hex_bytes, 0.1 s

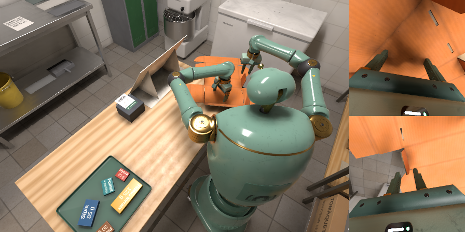R 458 819 943, 0 100 -1, -99 0 12, 33. L 287 895 815, 0 100 1, -48 0 88, 96. Base. Camera 911, 0 81 59, 100 0 0

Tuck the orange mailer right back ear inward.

800800800800800800B317FA7FD819800800800209800800800
